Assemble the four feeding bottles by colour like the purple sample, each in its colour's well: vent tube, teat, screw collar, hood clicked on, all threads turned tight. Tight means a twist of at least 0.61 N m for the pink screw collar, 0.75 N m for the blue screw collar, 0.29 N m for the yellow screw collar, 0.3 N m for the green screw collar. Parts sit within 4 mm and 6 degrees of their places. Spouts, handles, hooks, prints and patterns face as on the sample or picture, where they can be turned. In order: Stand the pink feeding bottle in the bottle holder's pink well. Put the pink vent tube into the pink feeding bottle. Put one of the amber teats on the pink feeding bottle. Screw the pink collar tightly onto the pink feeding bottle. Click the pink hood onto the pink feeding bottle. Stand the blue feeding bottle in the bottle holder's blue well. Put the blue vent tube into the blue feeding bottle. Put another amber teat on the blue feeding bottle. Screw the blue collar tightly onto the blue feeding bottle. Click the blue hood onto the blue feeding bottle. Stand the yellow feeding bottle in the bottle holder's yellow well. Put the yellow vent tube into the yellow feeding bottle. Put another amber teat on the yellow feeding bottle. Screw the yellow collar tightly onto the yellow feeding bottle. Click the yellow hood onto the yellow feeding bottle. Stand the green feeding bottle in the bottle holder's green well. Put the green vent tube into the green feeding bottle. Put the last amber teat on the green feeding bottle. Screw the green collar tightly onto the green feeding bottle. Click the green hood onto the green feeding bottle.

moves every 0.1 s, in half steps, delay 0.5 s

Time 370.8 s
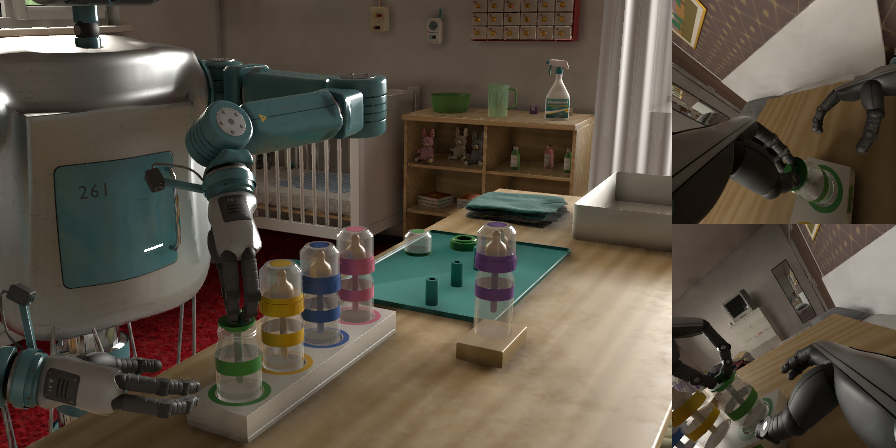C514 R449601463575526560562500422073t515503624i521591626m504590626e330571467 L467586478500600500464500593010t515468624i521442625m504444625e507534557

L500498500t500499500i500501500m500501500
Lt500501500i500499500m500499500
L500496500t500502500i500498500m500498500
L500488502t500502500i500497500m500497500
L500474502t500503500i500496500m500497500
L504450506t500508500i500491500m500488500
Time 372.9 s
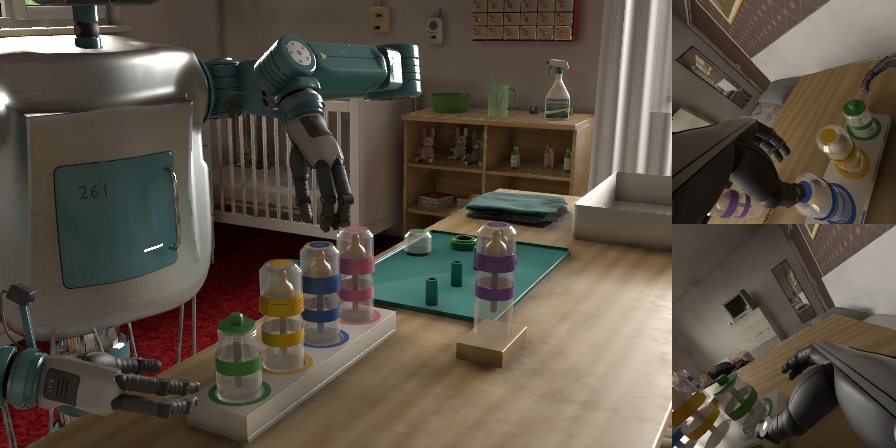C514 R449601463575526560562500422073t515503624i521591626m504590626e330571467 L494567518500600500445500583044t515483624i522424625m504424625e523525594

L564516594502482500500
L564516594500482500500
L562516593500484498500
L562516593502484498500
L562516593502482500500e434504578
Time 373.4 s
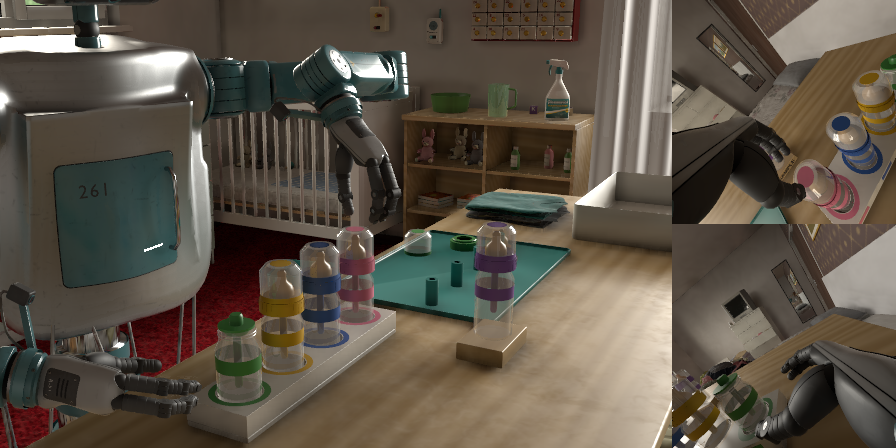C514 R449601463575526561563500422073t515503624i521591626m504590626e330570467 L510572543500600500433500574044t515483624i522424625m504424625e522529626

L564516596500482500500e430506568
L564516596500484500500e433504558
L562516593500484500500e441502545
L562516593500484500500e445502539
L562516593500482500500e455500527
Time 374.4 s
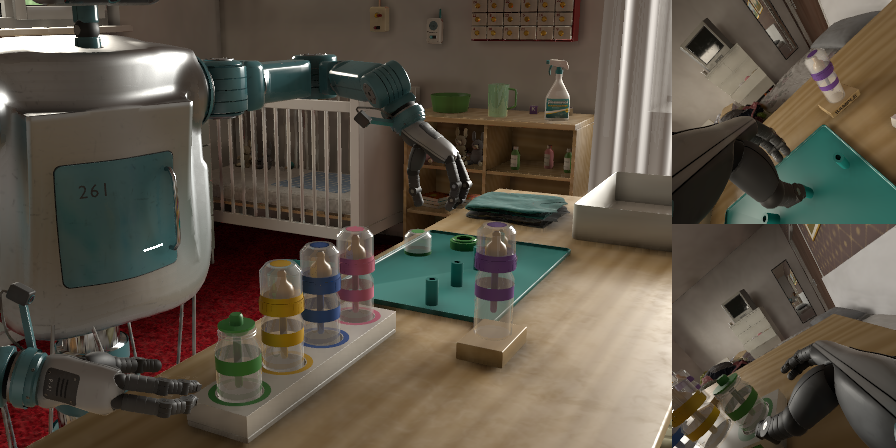C514 R449601463575526560562500422073t515503624i521591626m504590626e330570467 L543580593500600500413500550044t515483624i522424625m504424625e490532669

L562518593500484500500e500504500
L562518593502484498500e508502496
L560522593502484498500e516504492
L562528589500484500500e522508489
L560532589500484500500
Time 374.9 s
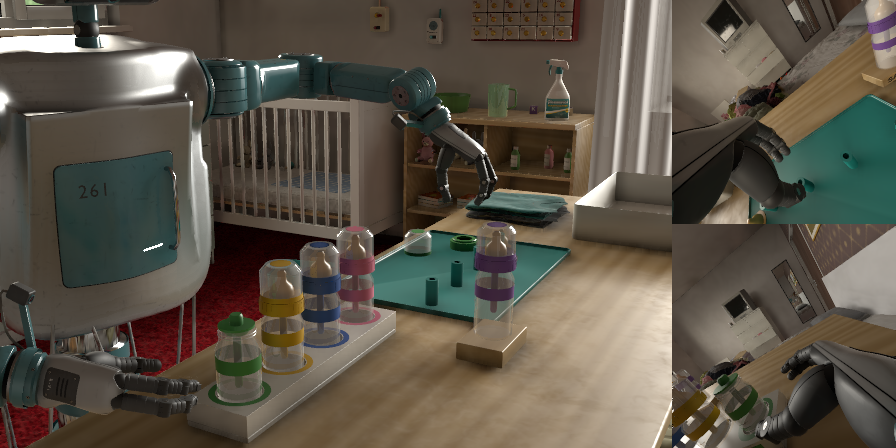C514 R449601463575526560563500422073t515503624i521591626m504590626e330570467 L560585618500600500407500535044t515483624i522424625m504424625e482532673

L556540583502486498500
L548546573502490498500
L537550555
L523546535500498500500
L512536518
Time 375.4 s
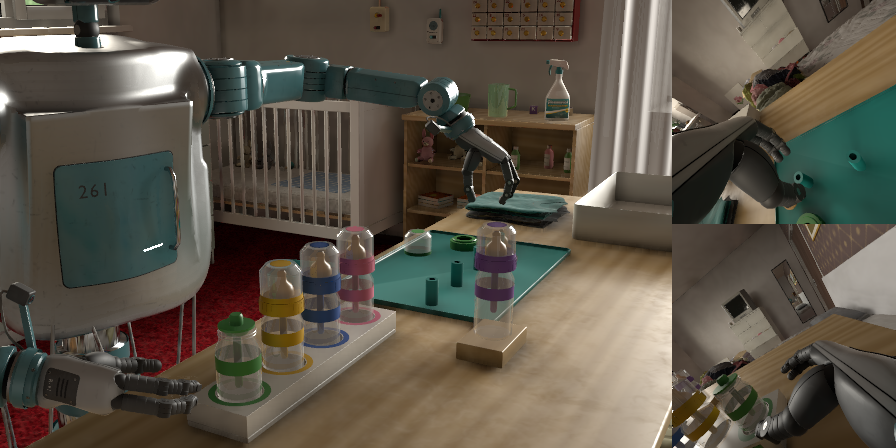C514 R449601463575526560562500422073t515503624i521591626m504590626e330570467 L576591642499600499402499522044t515483624i522424625m504424625e485533672

L504524508
L502512502
hold
hold
hold
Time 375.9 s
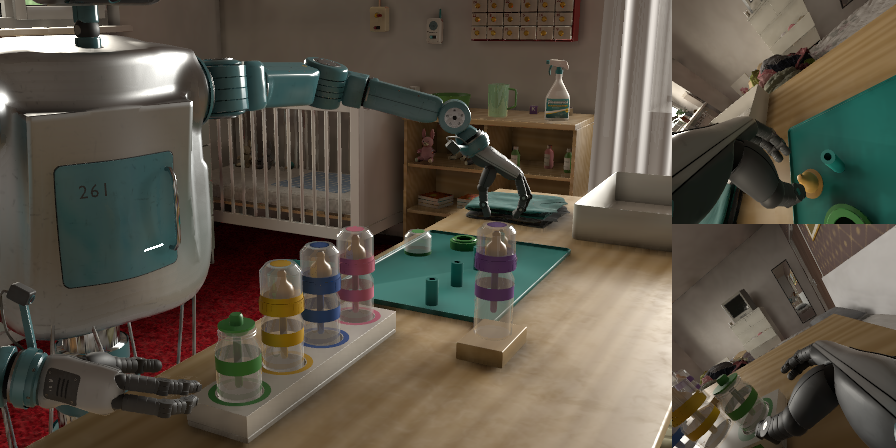C514 R449601463575526560562500422073t515503624i521591626m504590626e330571467 L586602657499600500401499516044t515483624i522424625m504424625e493535667

hold
L498520500
L498538500
L500544498
L500542500
L500534500
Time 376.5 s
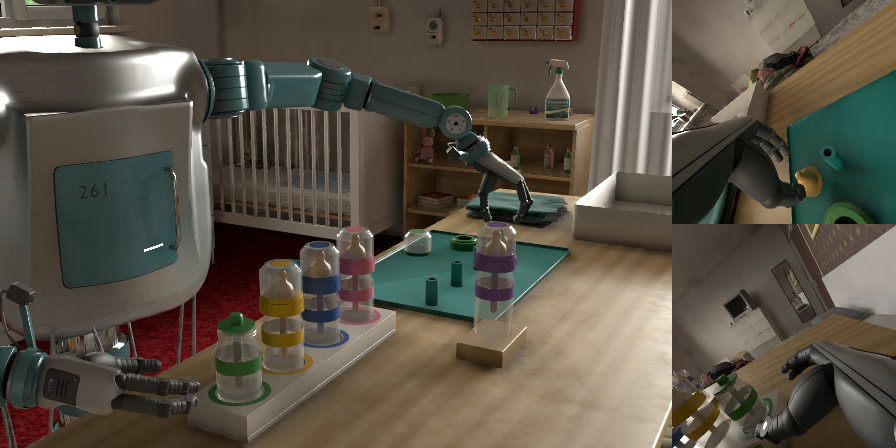C514 R449601463575526560562500422073t515503624i521591626m504590626e330570467 L587605658500600500401500516044t515483624i522424625m504424625e495536666

L500526500
hold
hold
L500500502
hold
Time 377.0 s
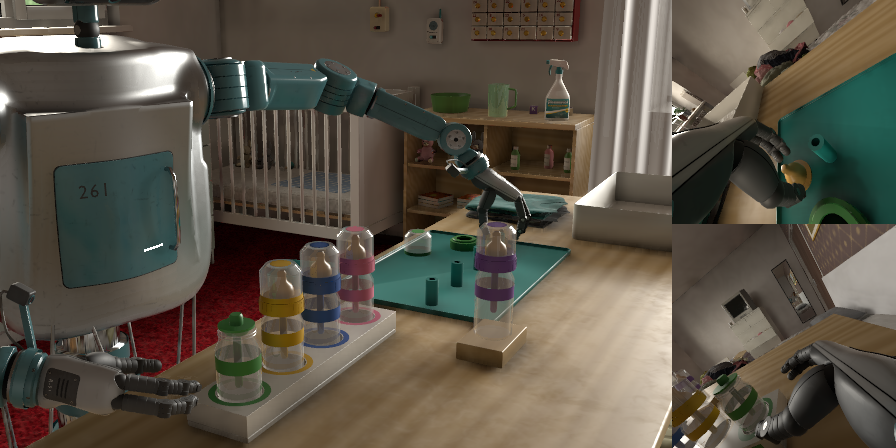C514 R449601463575526560562500422073t515503624i521591626m504590626e330571467 L586614658500600500401500516044t515483624i522424625m504424625e497537664

hold
hold
Lt500494500i500504500m500504500
hold
Li500504500m500504500
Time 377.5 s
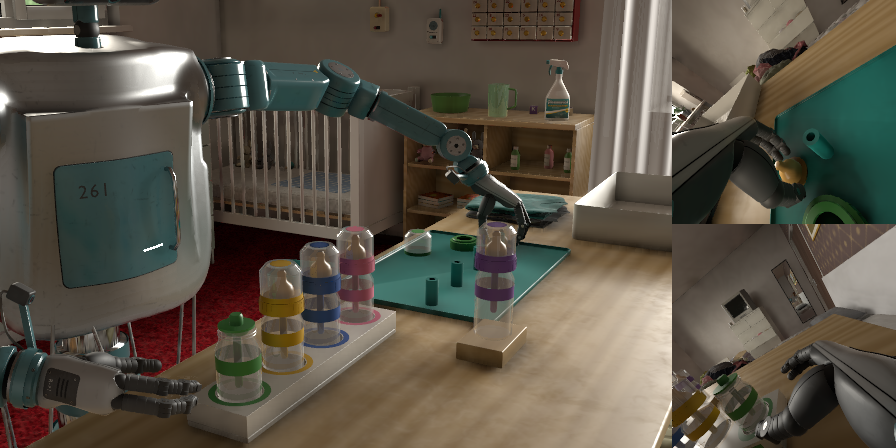C514 R449601463575526560562500422073t515503624i521591626m504590626e330570467 L586617658500600500401500516044t515483624i522424625m504424625e498538662

Lt500496500i500504500m500504500
Lt500496500i500504500m500504500
Lt500496500i500504500m500504500
Lt500496500i500504500m500504500
Lt500496500i500504500m500504500
Lt500501500i500504500m500504500
Lt500497499i500501500m499500500
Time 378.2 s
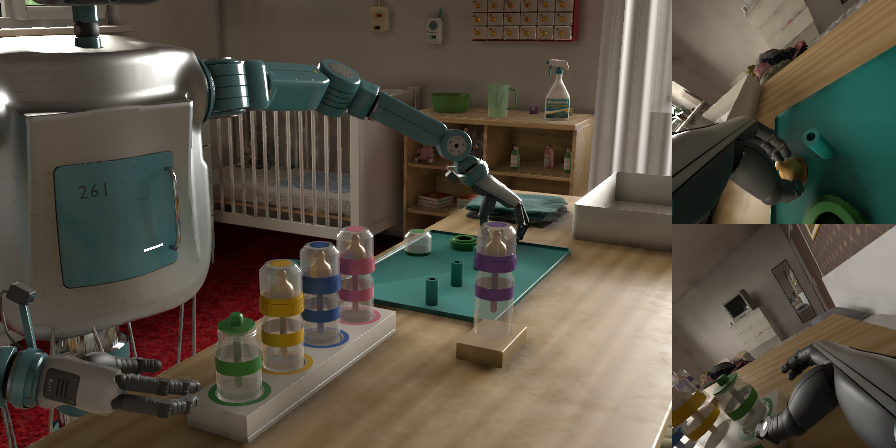C514 R449601463575526560562500422073t515503624i521591626m504590626e330571467 L586617658500600500401500516033t515477624i521429625m505428625e498538662

Lt501492498i499502499m500500499
Lt501487497i499503499m500501499
L500494500t501489498i499505499
L500480498i500506499m500504499
L496462494i500507498
L490442488e471494525
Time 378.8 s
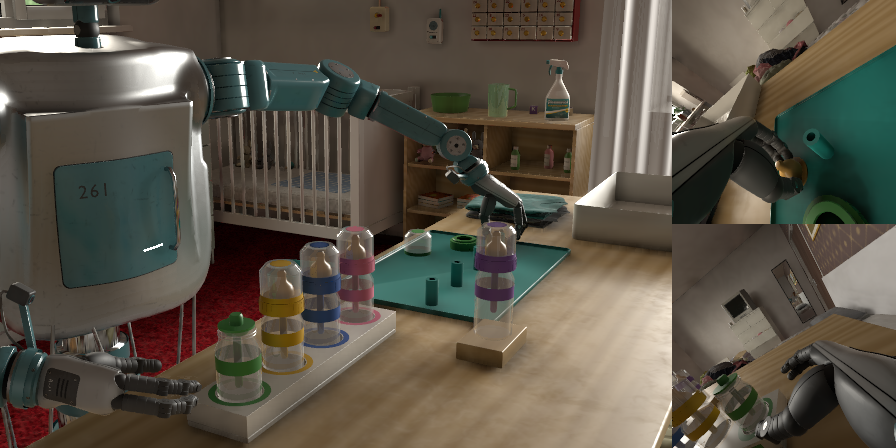C514 R449601463575526560562500422073t515503624i521591626m504590626e330571467 L586617658500600500401500516026t515475625i522434625m504434625e498538662

L481428472
L469422451
L457426435
L452436425
L446450419500502500500
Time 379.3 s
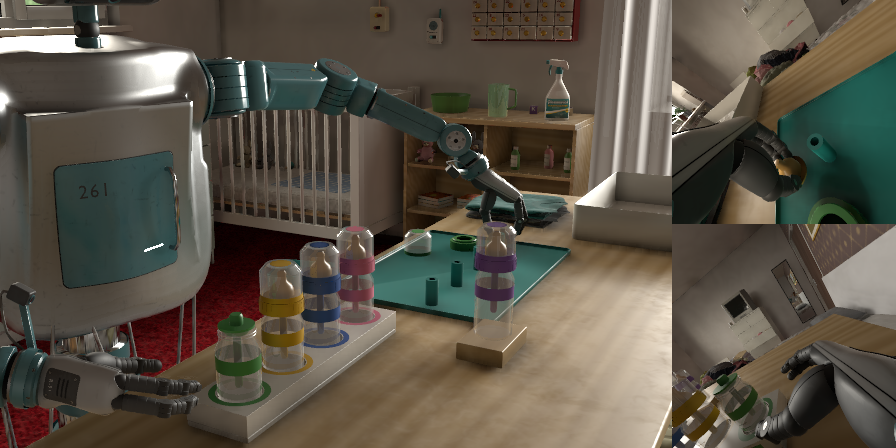C514 R449601463575526560562500422073t515503624i521591626m504590626e330571467 L586613657500600500401500516024t515472624i521433625m504433625e497537664

L442460413e478496511
L440468409e488500506
L440474407498502502500e496500502
L440478407498504502500e504498498
L440480407e512500494
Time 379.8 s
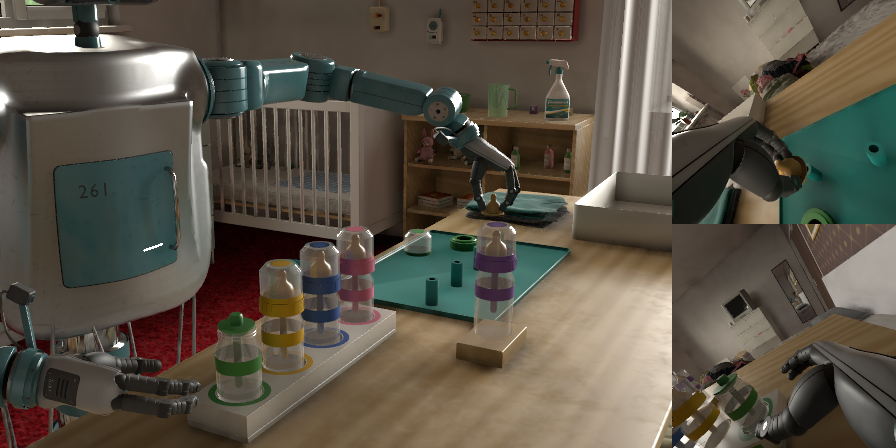C514 R449601463575526560563500422073t515503624i521591626m504590626e330570467 L577594644500600500401500516024t515472624i521434625m504433625e486532671

L440482407500502500500e520500490
L440482407500502500500e530500483
L440482407500504502500t500490497i500505499e538500479
L440482407e549502469
L438482407e557500461
